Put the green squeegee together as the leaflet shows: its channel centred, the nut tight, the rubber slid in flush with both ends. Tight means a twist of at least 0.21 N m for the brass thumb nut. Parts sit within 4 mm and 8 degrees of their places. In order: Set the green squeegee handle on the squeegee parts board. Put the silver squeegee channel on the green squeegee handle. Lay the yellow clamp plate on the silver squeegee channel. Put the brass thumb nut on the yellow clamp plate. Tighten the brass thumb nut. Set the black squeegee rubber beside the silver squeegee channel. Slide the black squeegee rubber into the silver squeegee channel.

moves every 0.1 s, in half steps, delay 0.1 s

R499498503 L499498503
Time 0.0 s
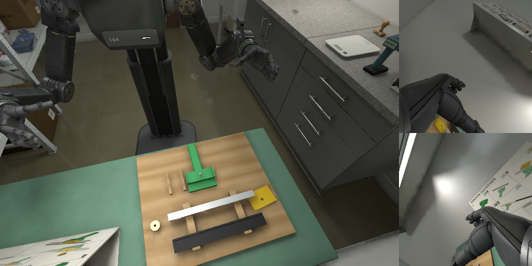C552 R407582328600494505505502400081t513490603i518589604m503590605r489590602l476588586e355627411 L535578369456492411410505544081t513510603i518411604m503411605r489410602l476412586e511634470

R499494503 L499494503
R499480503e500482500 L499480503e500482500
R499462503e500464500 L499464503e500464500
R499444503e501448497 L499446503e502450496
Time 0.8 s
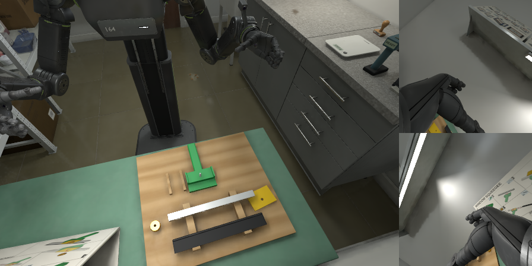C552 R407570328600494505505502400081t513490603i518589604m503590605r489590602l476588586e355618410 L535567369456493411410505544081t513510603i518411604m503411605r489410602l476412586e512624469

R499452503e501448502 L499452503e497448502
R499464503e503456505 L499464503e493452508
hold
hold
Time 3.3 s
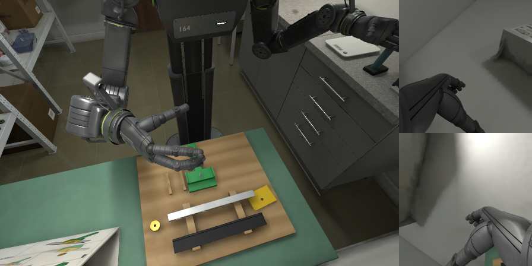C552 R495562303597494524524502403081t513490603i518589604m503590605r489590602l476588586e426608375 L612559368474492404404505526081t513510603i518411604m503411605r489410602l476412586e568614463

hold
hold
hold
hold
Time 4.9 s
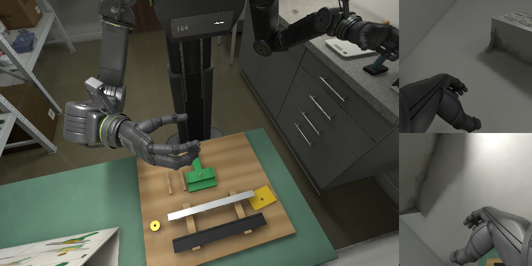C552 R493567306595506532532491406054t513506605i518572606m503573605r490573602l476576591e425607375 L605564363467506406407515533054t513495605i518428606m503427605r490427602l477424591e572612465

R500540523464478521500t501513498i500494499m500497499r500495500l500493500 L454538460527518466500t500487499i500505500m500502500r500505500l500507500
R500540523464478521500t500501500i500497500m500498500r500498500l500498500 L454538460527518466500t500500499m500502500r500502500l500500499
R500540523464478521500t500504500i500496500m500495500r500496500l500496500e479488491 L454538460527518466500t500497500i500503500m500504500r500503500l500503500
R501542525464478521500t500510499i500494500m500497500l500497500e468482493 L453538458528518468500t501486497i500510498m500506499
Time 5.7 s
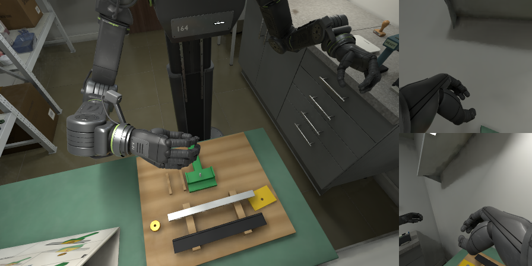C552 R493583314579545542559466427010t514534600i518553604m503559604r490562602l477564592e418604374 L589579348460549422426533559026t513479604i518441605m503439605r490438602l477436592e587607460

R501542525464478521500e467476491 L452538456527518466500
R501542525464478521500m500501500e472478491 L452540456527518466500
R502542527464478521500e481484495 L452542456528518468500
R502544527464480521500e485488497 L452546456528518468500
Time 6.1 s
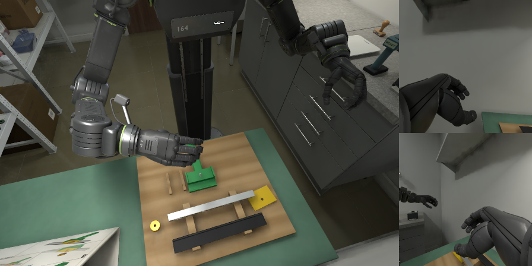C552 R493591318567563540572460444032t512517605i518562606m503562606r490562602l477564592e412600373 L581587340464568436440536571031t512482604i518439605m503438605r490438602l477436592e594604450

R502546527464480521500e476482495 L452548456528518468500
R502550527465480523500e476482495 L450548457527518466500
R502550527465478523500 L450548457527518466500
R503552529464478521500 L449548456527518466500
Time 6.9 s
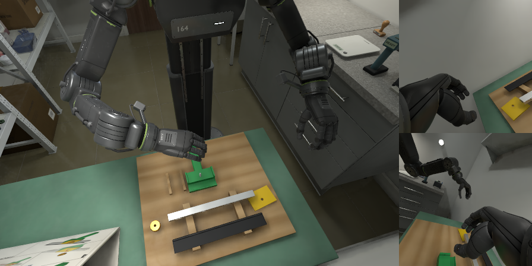C552 R493610326539590519592465482033t512517605i518562606m503562605r490562602l477564592e407597373 L565605325487594468471527592032t512483604i518438605m503438605r490438602l477436592e595602423

R501554530464478521500 L450550457527518466500
R503554529464478521500 L447550456527518466500
R504554530464480521500 L446552455526518469500e473470414
R504554530464480521500 L447552456526518469500e490446411
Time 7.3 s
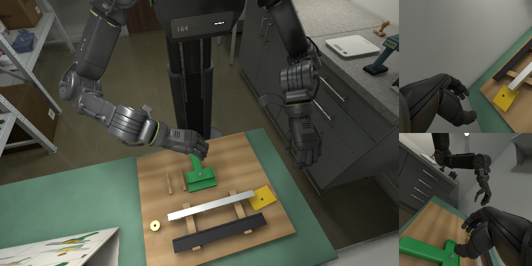C552 R493619330525597503597475500033t512517605i518562606m503562605r490562602l477564592e406597375 L556615318504599484486516598032t512483604i518438605m503438605r490438602l477436592e588601409

R502554531464480521500 L455548461522516471500e498436411
R503552529466480522500 L466538469518512476500e491446429
R502548527468480521500 L476526479513508483500e489462449
R501538522474484515500 L487512489
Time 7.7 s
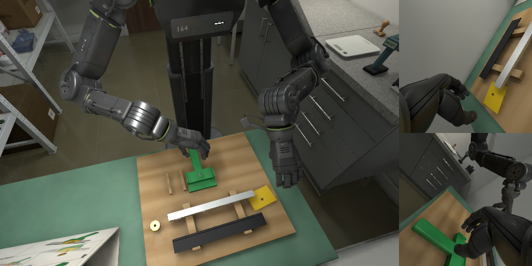C552 R493629334514598484598489516033t512517605i518562606m503562605r490562602l477564592e405598377 L549623311521598497497503600032t512483604i518438605m503438605r490438602l477436592e586592394

R501528518481488511500 L495504499502502496500
R502516511
R501506506495498503500
hold
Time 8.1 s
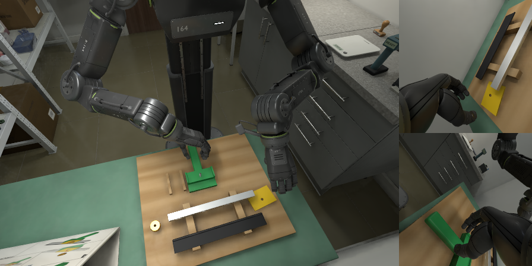C552 R493635337508596473597499525033t512517605i518562606m503562605r490562602l477564592e405599379 L547625310525597500499500600032t512483604i518438605m503438605r490438602l477436592e585590391

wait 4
R500498504 L500498504
hold
hold
hold
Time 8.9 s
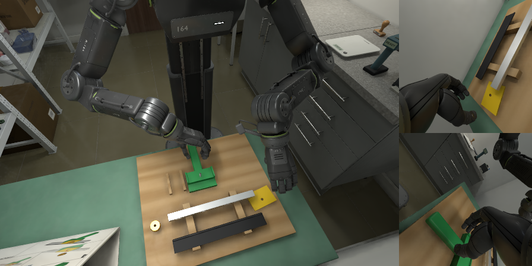C552 R494635337507596472597500525033t512517605i518562606m503562605r490562602l477564592e405599379 L547625310525597500499500600032t512483604i518438605m503438605r490438602l477436592e585590391

R500506500
R501512497
R501524495
R502532492498498501500
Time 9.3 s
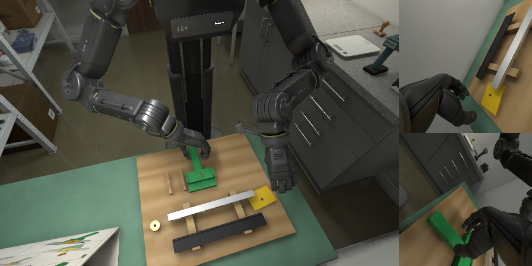C552 R494636337507596472597500525033t512517605i518562606m503562605r490562602l477564592e405600379 L547625310525597500499500600032t512483604i518438605m503438605r490438602l477436592e585590391

R504534491
R502532492
R503522494500500500500
R501514497
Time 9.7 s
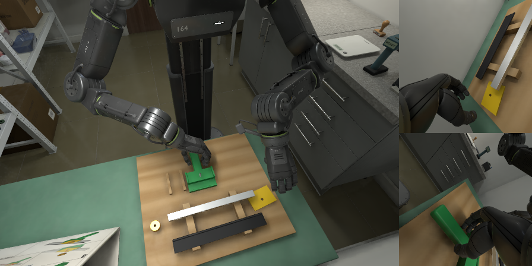C552 R494642335507596471597500526033t512517605i518562606m503562605r490562602l477564592e407601379 L547625310525597500499500600032t512483604i518438605m503438605r490438602l477436592e585590391

R500506500
hold
R501500502
Rt500504500i500496500m500497500r500497500l500497500
Rt500506500i500494500m500495500r500495500l500495500
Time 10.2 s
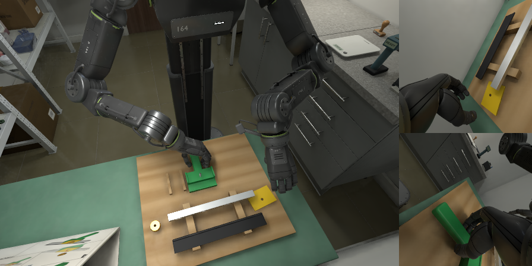C552 R494644334507596472597500525033t512517605i518562606m503562605r490562602l477564592e407601379 L547625310525597500499500600032t512483604i518438605m503438605r490438602l477436592e585590391

Ri500494500m500495500r500495500l500495500
Rt500503500i500498500m500495500r500495500l500495500
Rt500502499i500498499m500499499r500494500l500494500
Rt501511497i500494498m500498499r500498499l500494500
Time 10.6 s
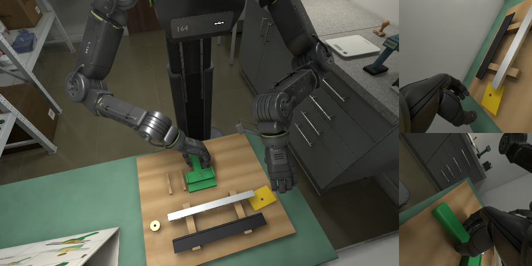C552 R494644334507596472597500525026t512520605i518558606m503558606r490558603l477559592e408601379 L547625310525597500499500600032t512483604i518438605m503438605r490438602l477436592e585590391

Rt502521494i500489497m500496498r500497499
Rt503526491i499487496m500494498r500497499
Rt502525492
R499496503i499486496
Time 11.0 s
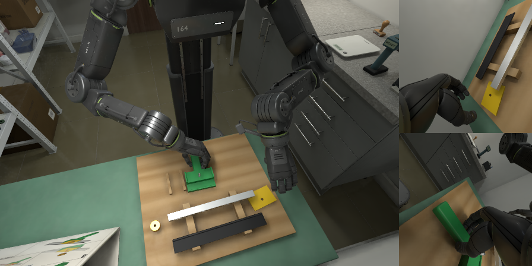C552 R494644334507596472597500525023t513522604i518557605m503557605r489556602l477553592e408601379 L547625310525597500499500600032t512483604i518438605m503438605r490438602l477436592e585590391

R499492503t501523492
R499482503r501496499
R501474502
R503462501500504500500
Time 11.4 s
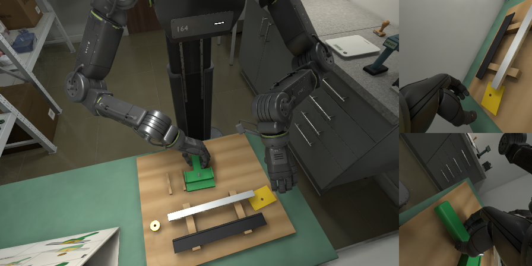C552 R494643334507596472597500526023t513522604i517557605m503557605r489556603l477553592e407601379 L547625310525597500499500600032t512483604i518438605m503438605r490438602l477436592e585590391

R504456500500508500500
R509460499500518500500
R514470501500528500500
R519484501500536500500
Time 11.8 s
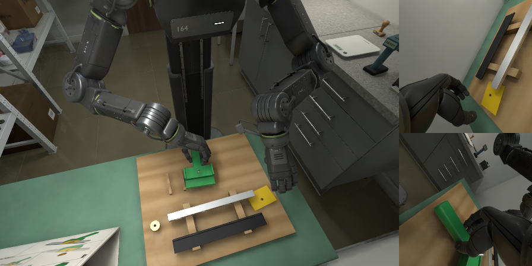C552 R495636334506596471598500521023t513522604i517557605m503557605r490556603l477553592e407600378 L547625310525597500499500600032t512483604i518438605m503438605r490438602l477436592e585590391

R522492499500542500500
R524496498498546501500
R524498498498548501500t500523492m501494498
R522498499498548501500
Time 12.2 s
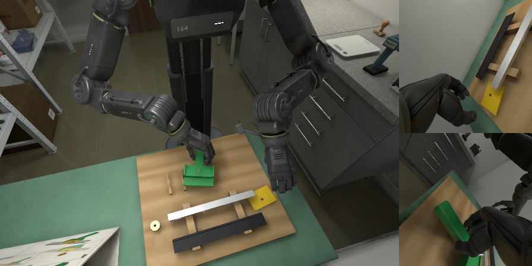C552 R498634333499596471600501498023t513522604i517557605m503557605r490556603l477553592e412604380 L547625310525597500499500600032t512483604i518438605m503438605r490438602l477436592e585590391

R522498499498546501500
R522498499501546502500
R524498498501546502500
R524498498498548501500e568532526
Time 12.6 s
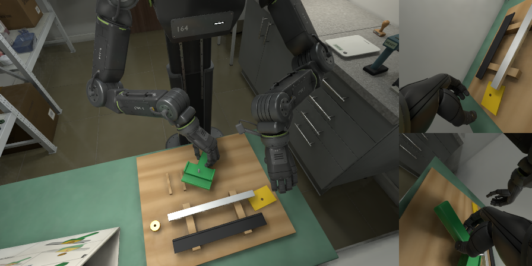C552 R501635333490596473595501470023t513522604i517557605m504557605r490556603l477553592e420610384 L547625310525597500499500600032t512483604i518438605m503438605r490438602l477436592e585590391

R524498498498546501500
R522498499498542501500e556518514
R523496500498534501500t499523492e509480444
R525494504498528501500e464412350
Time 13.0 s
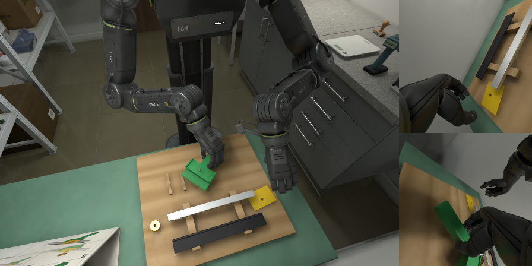C552 R505634332483596477584502445023t513522604i517557605m504557605r490556603l477553592e430615388 L547625310525597500499500600032t512483604i518438605m503438605r490438602l477436592e585590391

R519498501500528500500e453344282
R505504497503530501500e483302279
R495508491504534502500e524300318
R495510491504534502500e554334374
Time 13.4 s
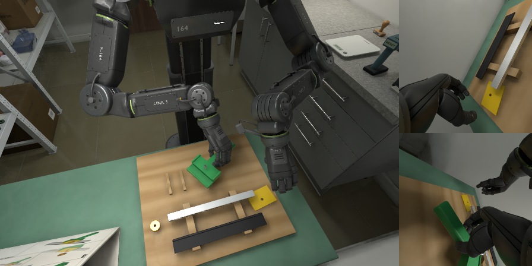C552 R510634333480596479573501432023t512522604i517557605m504557605r490557603l477553592e426595359 L547625310525597500499500600032t512483604i518438605m503438605r490438602l477436592e585590391

R499512491502532503500e567378420
R501516495501522502500e556424456
R501516497501512502500e538460478
R500512500e518484492
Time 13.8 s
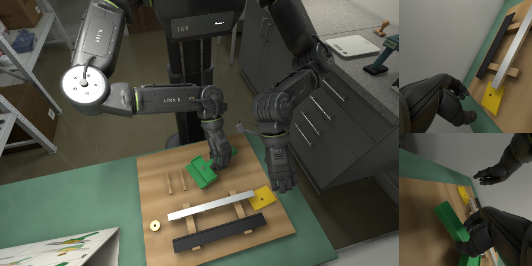C552 R510637331475595484560502420023t512522604i517557605m504557605r490557603l477553592e435572341 L547625310525597500499500600032t512483604i518438605m503438605r490438602l477436592e585590391

Re510494497
hold
R499500503
hold
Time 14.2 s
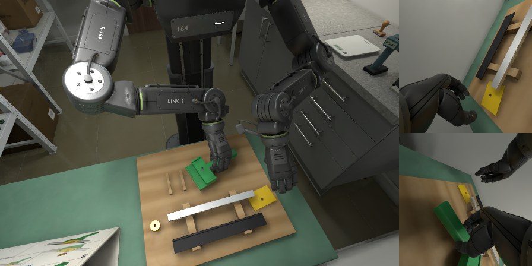C552 R510638331474595485558503419023t512522604i517557605m504557605r490557603l477553592e438570340 L547625310525597500499500600032t512483604i518438605m503438605r490438602l477436592e585590391

hold
R499502503500502500500
R499504503e510494497
R499512503497504499500e516492495
R499516503496504500500e519494496
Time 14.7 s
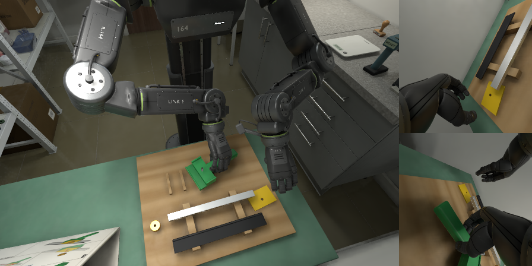C552 R510639331474596485557503418023t512522604i517557605m504557605r490557603l477553592e438570340 L547625310525597500499500600032t512483604i518438605m503438605r490438602l477436592e585590391

R499520503496506500500e520498498
R498518501e517496497
R498514501e516492495
R499508503t499519494i500488497m500494498e513488495
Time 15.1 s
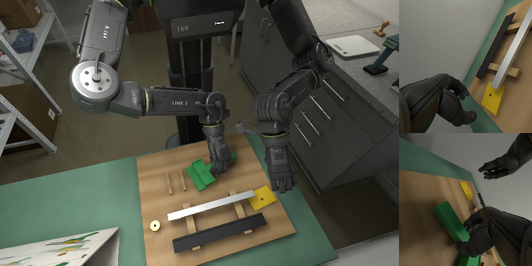C552 R510643331474595484555501416023t512522604i517557605m504557605r490557603l477553592e441569340 L547625310525597500499500600032t512483604i518438605m503438605r490438602l477436592e585590391

R499504503t499508498i500495499m500498499r500498499e510492497
Rt500499500i500501500m500501500r500501500e505492497
Rl500501500
Rt500499500i500502500m500502500r500502500l500503500
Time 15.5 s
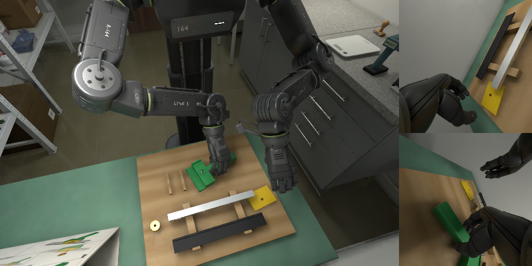C552 R510644331474595484555501416026t512520605i517558606m504558605r490557603l477553592e443567339 L547625310525597500499500600032t512483604i518438605m503438605r490438602l477436592e585590391

Rt500499500i500502500m500503500r500503500l500504500
Rt500496500i500504500m500505500r500505500l500506500
Rt500494500i500505500m500505500r500507500l500511500
Rl500510500
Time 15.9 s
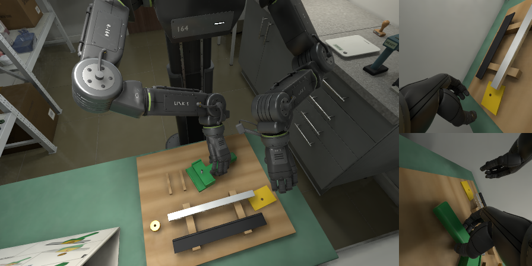C552 R510644331474595484555501416032t512517605i517562606m504562605r490561603l477558592e443567339 L547625310525597500499500600032t512483604i518438605m503438605r490438602l477436592e585590391

Rt500497500
hold
Rr500500499
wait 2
R502488503t500501500
R506474506e509476492
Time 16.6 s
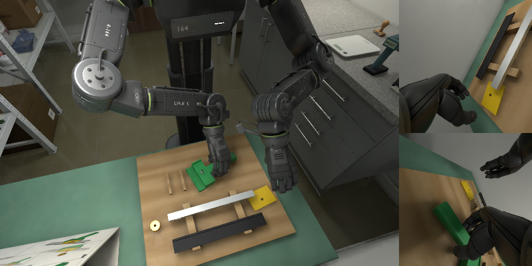C552 R510644331474595484555501416039t512513605i517565606m504565605r489565602l477567592e443567339 L547625310525597500499500600032t512483604i518438605m503438605r490438602l477436592e585590391

R507454508e519446485
R503438510e513434483
R478436501499496498500e479436487
R447442491497492499500
